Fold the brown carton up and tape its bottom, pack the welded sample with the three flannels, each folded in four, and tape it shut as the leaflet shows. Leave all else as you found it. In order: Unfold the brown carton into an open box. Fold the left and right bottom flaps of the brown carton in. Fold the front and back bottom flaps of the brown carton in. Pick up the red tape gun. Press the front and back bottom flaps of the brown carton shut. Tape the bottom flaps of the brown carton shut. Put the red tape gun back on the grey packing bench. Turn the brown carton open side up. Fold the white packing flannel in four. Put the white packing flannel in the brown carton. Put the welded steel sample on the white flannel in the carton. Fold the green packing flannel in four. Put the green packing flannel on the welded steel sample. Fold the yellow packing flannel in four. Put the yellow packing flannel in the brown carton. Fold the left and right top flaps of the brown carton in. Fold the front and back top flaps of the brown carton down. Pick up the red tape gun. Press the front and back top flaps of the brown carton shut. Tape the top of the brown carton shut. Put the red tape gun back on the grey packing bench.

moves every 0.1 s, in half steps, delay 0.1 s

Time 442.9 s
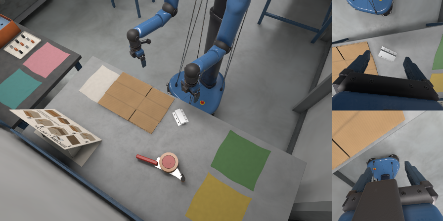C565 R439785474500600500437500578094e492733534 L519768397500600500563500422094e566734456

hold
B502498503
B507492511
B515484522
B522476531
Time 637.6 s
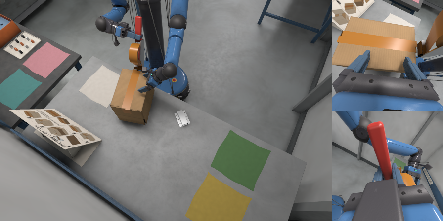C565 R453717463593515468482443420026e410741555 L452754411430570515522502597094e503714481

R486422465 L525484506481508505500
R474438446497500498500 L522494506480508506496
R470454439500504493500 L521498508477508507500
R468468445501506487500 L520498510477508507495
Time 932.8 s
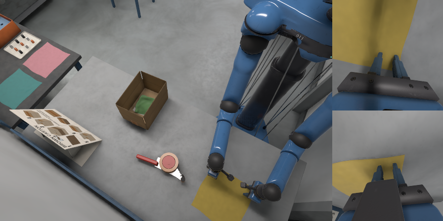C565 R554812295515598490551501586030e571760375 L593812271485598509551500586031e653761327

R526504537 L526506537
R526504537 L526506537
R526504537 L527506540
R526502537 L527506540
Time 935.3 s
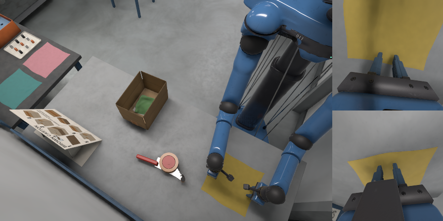C565 R551806292516598494551497586030e569758371 L594806266487599511552497586031e650758322

R458496446 L468496438502500501500
R458498446500500500500 L467498439
R463504449 L472504447500500500500
R472508457500500500500 L475508456
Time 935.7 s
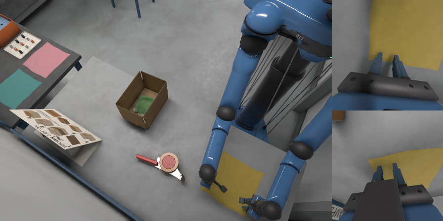C565 R542806280517598495551495586030e562748357 L586806253487598513552496585031e642748309

R481510470 L481510467
R487510480 L488510478
R494506491
hold
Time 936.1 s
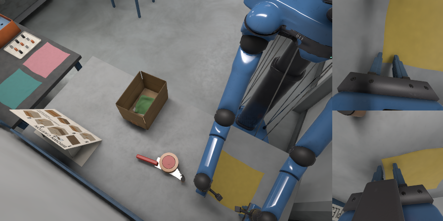C565 R537808273518598495551495586030e557738348 L582808245487598513552495585031e636739301

hold
L500500500
hold
R500504500 L500504500
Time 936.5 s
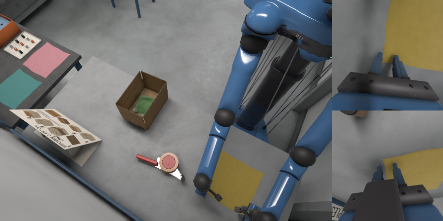C565 R537808272518598495551495586030e557737348 L582808245487598512552496585031e636739301

R502510501 L500510500
R502514501 L499514502
R502516501 L499514502
R502512501 L502512501
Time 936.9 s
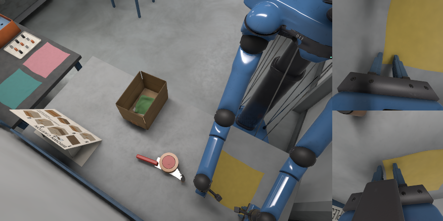C565 R537810272517598495551495586030e557737348 L582810245487598512552496585031e636738301

hold
hold
R499500502 L500500500
hold
hold
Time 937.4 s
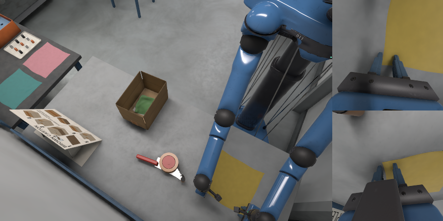C565 R537812273517598495551495586030e557737348 L582812245487598512552496585031e636738301

R500500500
R500502500 L500502500
L500504500
R500504500
R502504501500500500496 L501504503501500498495
R503504502 L502506504
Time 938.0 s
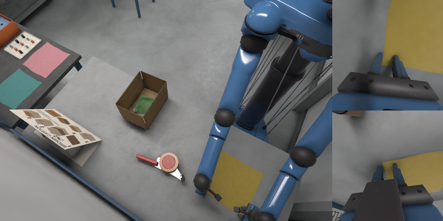C565 R537812273517598495551496586030e557737347 L582812245487598512552496585031e636738300

R504504505503500499491 L503506507501500498490
R505504508 L504506509
R506504509503500499486 L504506509503500499486
L505504508
